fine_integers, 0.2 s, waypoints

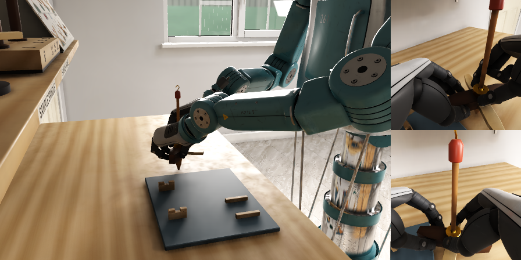R 469 -87 74, 34 58 -74, 84 -54 -3, 11, tips 13 29 124, 15 63 125, 7 45 63. L 482 -51 60, -20 -56 -81, -94 34 0, 20, tips 15 -29 124, 24 -64 125, 7 -64 126. Base. Camera 582 716 388, -18 -93 -33, -98 19 1
46857,-8668,7415,-23148,-12545,-8631,1054,1266,2850,12419,1539,6327,12545,673,4482,6255,48246,-5072,5976,14850,-21102,4894,2003,1550,-2868,12417,2381,-6354,12544,707,-6387,12572,0,0,0

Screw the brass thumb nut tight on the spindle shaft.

46910,-8806,7323,-23176,-12549,-8629,1474,1282,2626,12448,1524,6618,12564,667,4463,6326,48288,-4965,5880,14869,-21087,4867,621,1752,-5316,11578,2162,-4950,12123,593,-5046,12014,-29,-4,2
